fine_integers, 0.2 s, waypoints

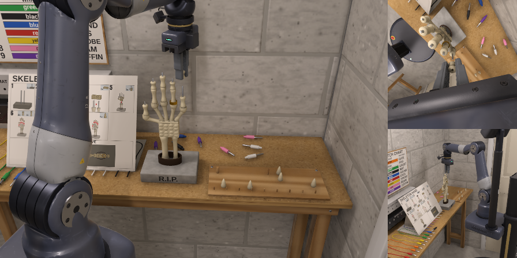R 515 -88 328, 1 0 -100, 98 -18 1, 15. Base. Camera -329 -404 674, 82 28 -50, 31 -95 -1
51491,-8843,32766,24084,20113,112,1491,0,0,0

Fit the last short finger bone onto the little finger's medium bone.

51490,-8874,31415,24215,20017,32,16,-21,-54,-1
